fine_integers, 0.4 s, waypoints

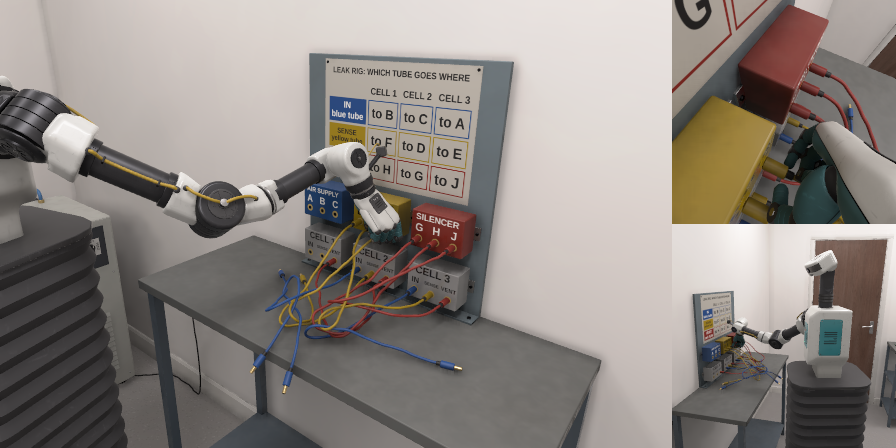R 508 -647 178, 41 22 -88, -21 -92 -33, 9, tips 17 30 107, 18 64 108, 7 43 71, -10 41 62, -21 39 58. Base. Camera -559 -993 636, 86 37 -36, 40 -92 1
50810,-64689,17793,-27705,4010,-5626,872,1740,2968,10660,1761,6403,10755,665,4276,7134,-980,4068,6192,-2129,3920,5807,0,0,0

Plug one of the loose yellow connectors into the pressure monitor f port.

50708,-64668,17840,-27708,4006,-5619,1077,1746,2827,10659,1736,6485,10775,568,4410,7479,-980,4094,6495,-2102,3951,5933,-14,4,-10
